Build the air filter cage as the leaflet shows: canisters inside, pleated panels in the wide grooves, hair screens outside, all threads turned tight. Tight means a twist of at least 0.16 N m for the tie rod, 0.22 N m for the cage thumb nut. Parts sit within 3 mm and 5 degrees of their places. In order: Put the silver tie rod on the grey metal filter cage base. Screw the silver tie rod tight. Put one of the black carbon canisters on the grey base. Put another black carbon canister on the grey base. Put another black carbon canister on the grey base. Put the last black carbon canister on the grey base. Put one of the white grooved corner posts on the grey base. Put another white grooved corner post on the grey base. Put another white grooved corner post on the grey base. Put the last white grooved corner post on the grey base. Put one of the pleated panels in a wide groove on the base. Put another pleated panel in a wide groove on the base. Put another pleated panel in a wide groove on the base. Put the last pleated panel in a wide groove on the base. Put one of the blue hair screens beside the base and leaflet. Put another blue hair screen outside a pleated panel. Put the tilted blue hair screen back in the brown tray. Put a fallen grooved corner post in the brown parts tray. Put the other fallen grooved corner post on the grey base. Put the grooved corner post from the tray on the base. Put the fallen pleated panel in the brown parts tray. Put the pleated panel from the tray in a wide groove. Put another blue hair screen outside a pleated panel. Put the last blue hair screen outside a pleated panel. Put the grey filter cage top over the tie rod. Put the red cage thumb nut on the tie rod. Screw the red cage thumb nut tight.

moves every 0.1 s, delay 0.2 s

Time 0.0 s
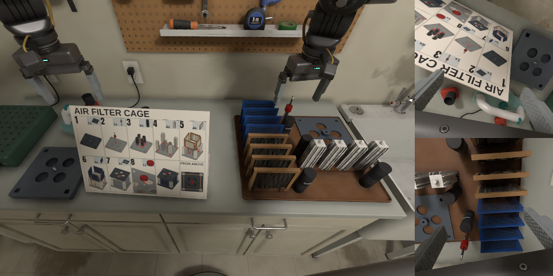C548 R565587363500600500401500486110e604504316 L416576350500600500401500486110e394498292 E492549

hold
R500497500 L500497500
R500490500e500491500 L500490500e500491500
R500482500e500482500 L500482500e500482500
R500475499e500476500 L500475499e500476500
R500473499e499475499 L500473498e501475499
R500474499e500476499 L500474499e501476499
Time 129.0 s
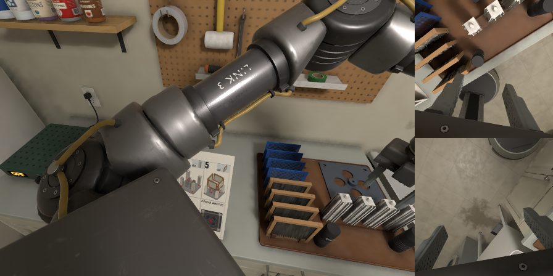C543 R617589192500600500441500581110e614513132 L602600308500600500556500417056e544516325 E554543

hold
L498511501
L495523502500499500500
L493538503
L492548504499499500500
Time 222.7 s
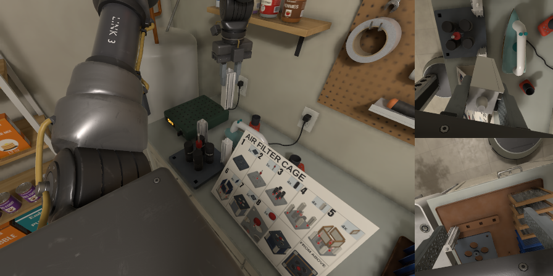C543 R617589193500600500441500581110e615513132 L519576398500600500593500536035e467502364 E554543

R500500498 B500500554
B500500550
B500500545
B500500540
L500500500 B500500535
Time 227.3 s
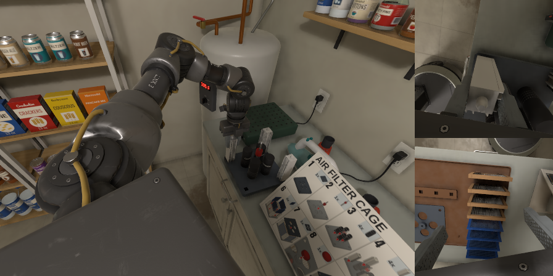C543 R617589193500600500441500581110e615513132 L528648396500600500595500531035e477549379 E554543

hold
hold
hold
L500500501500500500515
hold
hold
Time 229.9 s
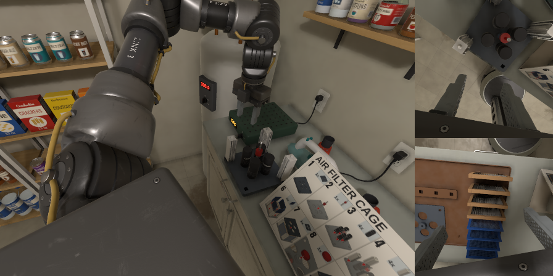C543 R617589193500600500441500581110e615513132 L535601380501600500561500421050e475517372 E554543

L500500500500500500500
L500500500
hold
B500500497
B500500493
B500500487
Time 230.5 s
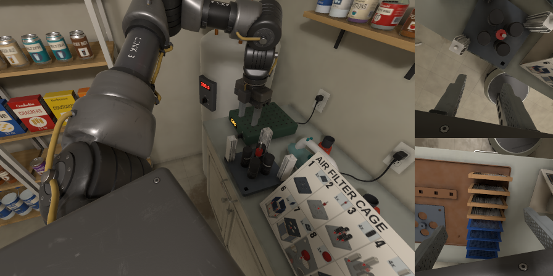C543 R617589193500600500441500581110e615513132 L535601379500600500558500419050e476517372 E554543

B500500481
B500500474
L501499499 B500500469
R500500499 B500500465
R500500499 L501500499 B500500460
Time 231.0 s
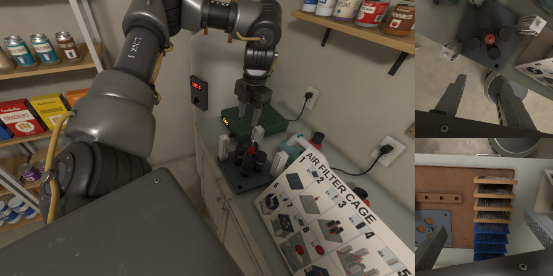C543 R617589193500600500441500581110e614513130 L535601379501600500558499419050e478517372 E554543

B500500455
R500500499 B500500449
B500500445
B500500441
L501499499 B500500437
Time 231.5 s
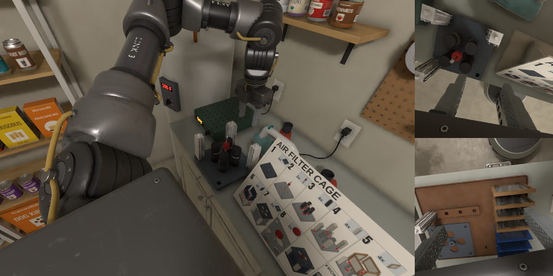C543 R617589192500600500441500581110e613513129 L535601379501600500558499419050e479517372 E554543

R499500499 B500500433
B500500430
B500500427
B500500423
B500500421
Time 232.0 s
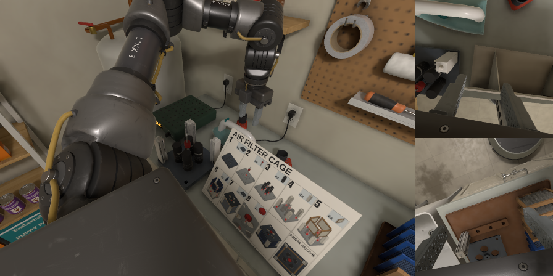C543 R617589192500600500441500581110e612514128 L536601379500600500558499419050e481517372 E554543

B500500420
B500500418
B500500417
L500500500 B500500414
B500500414
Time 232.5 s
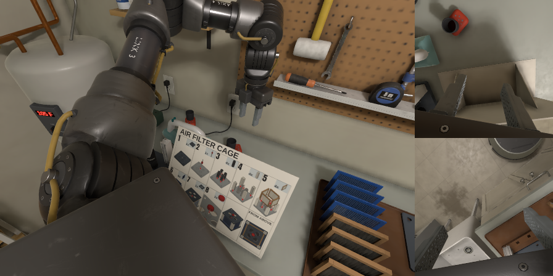C543 R617589192500600500441500581110e611514127 L535601379500600500558499419050e481517372 E554543

B500500414
B500500415
B500500414
B500500415
B500500417
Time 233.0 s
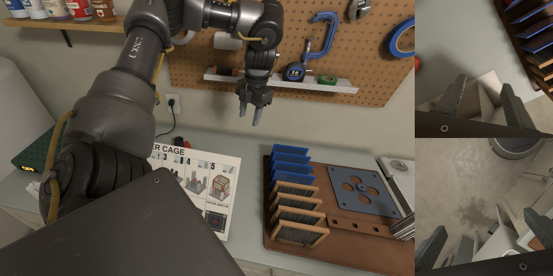C543 R617589192500600500441500581110e611514128 L536601379500600500558500419050e481517372 E554543

B500500419
B500500421
B500500423
B500500426
B500500430
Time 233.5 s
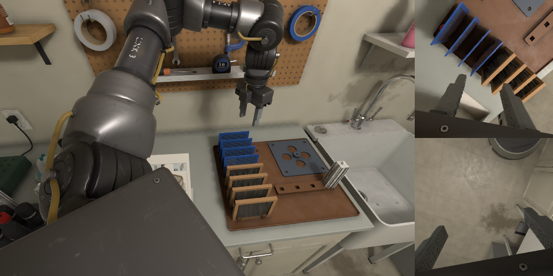C543 R617589192500600500441500581110e612514128 L536601379500600500558500419050e481517372 E554543

L499500500 B500500434
B500500438
B500500442
B500500445
L499500500 B500500451
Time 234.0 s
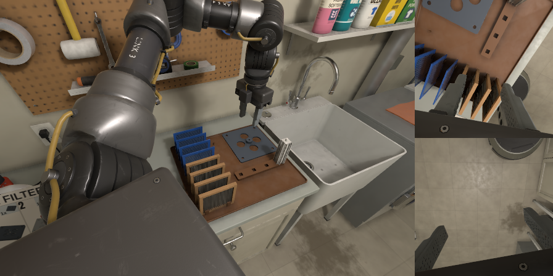C543 R617589192500600500441500581110e612514129 L536601379500600500558500419050e480517372 E554543

B500500455
B500500460
R500499501 L499499501 B500500465
B500500470
L499500500 B500500476
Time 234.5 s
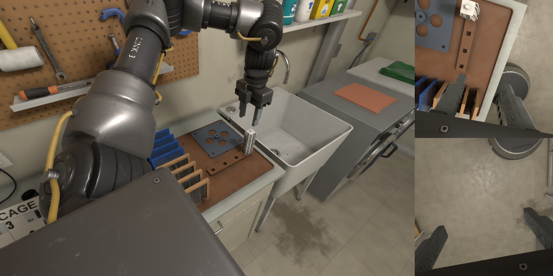C543 R617589192500600500441500581110e613514130 L535601379500600500558500419050e478517372 E554543

L499501500 B500500482
R500500501 L498500501 B500500488
L498500501 B500500493
hold
hold
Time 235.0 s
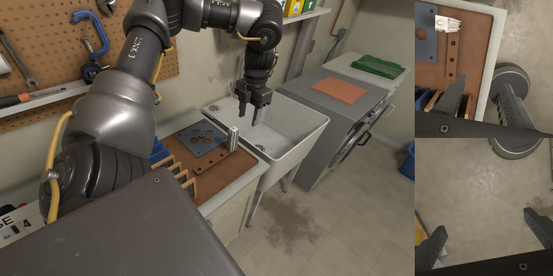C543 R617589193500600500441500581110e615513132 L535601380500600500558500419050e476517372 E554543

hold
hold
L500505509
L499512519500499500500
L498520532
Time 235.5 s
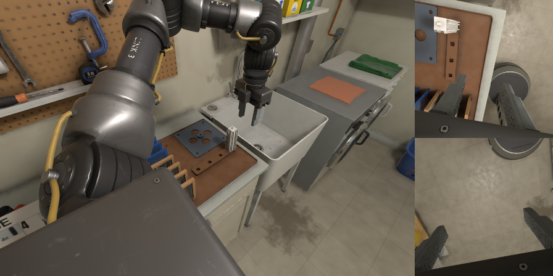C543 R617589193500600500441500581110e615513132 L535601380501600500558499419050e476518372 E554543

L498526541500498500500
L498529548
L498530549501498500500
L498529547501498500500
L498526542501498500500e522527503
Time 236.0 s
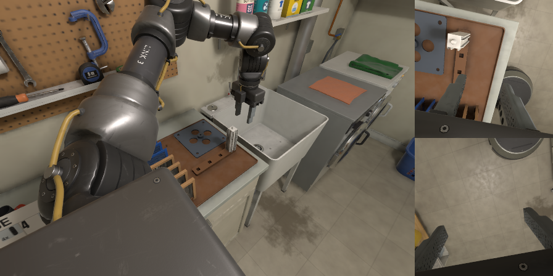C543 R617589193500600500441500581110e615513132 L534612398500600499560499420050e482526374 E554543

L499519532501498500500
L499514522
L500507512
hold
hold
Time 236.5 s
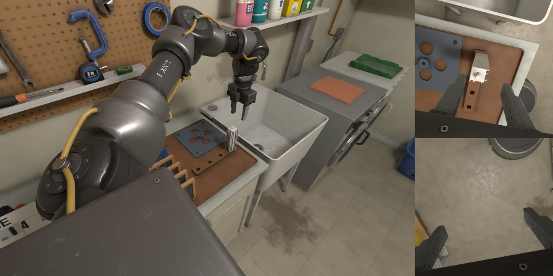C543 R617589193500600500441500581110e615513132 L533623415500600499563500422050e490535374 E554543

hold
hold
hold
hold
L501500500
hold
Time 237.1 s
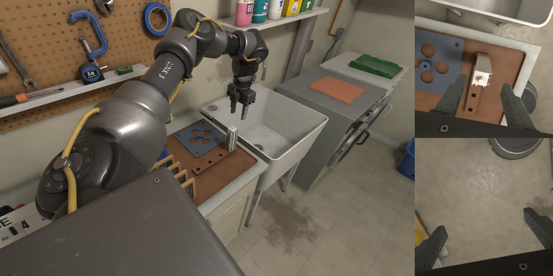C543 R617589193500600500441500581110e615513132 L533623416500600500563500422050e490535375 E554543

hold
hold
L497509497
L493520494
L489534491e485523507
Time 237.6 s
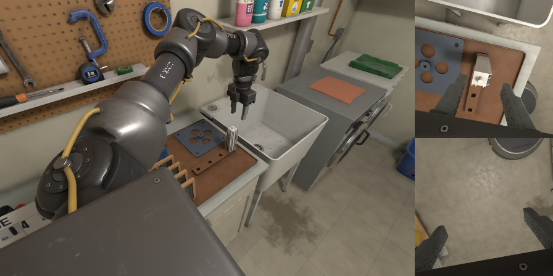C543 R617589193500600500441500581110e615513132 L533624415500600500563500422050e490536375 E554543

L488542491e485528507
L490546493e490530505
L495541497
L499532498
L501520499
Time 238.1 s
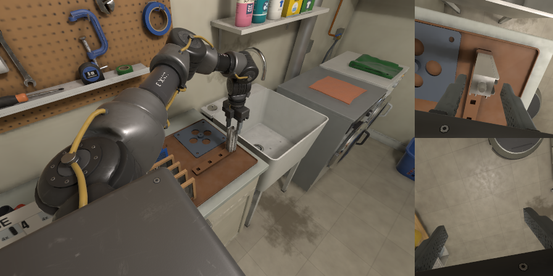C543 R617589193500600500441500581110e615513132 L529644412500600500563500422050e485548377 E554543

L501510500
L499503500
hold
L499500500500500500473
L500500500
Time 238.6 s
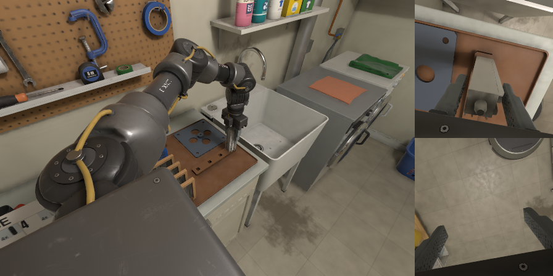C543 R617589193500600500441500581110e615513132 L529649412500600500563500422050e485552377 E554543

hold
hold
hold
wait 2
L500487500
L500472500e493488501
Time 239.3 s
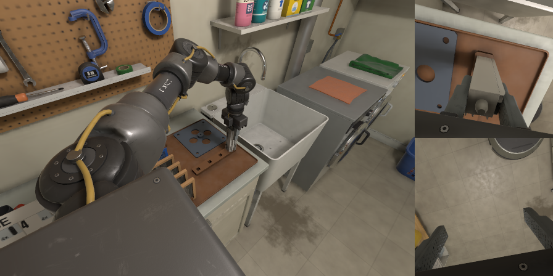C543 R617589193500600500441500581110e615513132 L529649412500600500563500422035e486552377 E554543

L500455500
L500444499
L500436499
L500435499e498463495
L500440499500498501500e501460492
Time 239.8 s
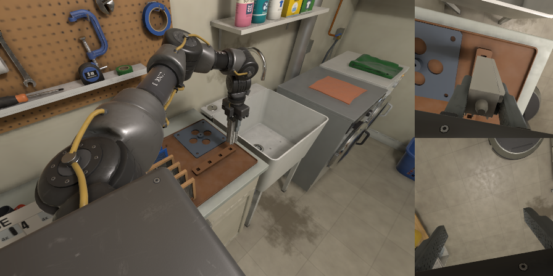C543 R617589193500600500441500581110e615513132 L529631412500600500563500422035e481541377 E554543

L500446499500495501500e504460490
L500456498500486500500e503470492
L499464497500475500500e502474492
L498469496500468500500e501478493
L498469493499465500500e499477492
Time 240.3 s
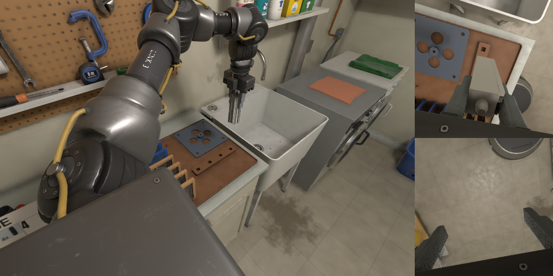C543 R617589193500600500441500581110e615513132 L529603411500600500573500432035e481523373 E554543

L498470490499464500500e496477491
L497471487500464500500e494477491
L495473483500464501500e490480492
L494475480500464500500e487479492
L494479478500463500500e485479491
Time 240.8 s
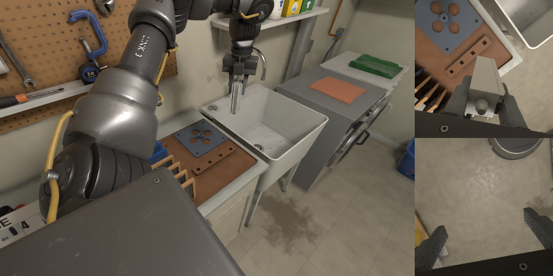C543 R617589193500600500441500581110e615513132 L528588406500600500599500487035e478512369 E554543

L493482476500463500500e483482492
L492485474499463500500e483484492
L492488472499464500500e482489494
L492492471499464500500e482491495
L492494470500464500500e482492495
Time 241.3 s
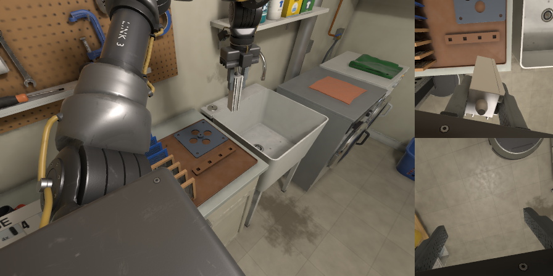C543 R617589193500600500441500581110e615513132 L524579395500600500587500550035e469504365 E554543

L492496470499463500500e483496497
L492498469499463500500e484499499
L492499470499464500500e485496497
L492499470500464500500e486495496
L492500472499463500500e488498497
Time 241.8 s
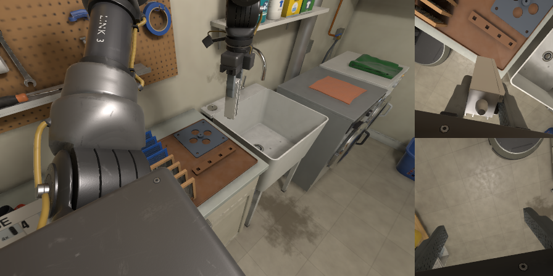C543 R617589193500600500441500581110e615513132 L520577379500600500540500592035e460501364 E554543

L493500475499463500500
L495500480499463500500
L496499484500465500500
L497500488500471500500
L498500492499479500500
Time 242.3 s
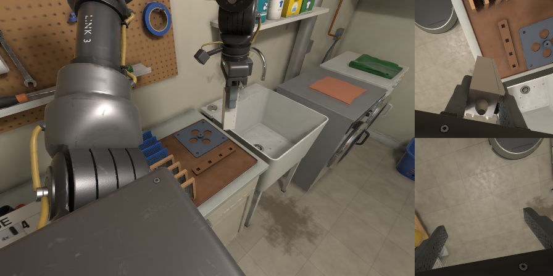C543 R617589193500600500441500581110e615513132 L517576367500600500477500597035e455501363 E554543

L499500496499489500500
hold
hold
hold
B500500501
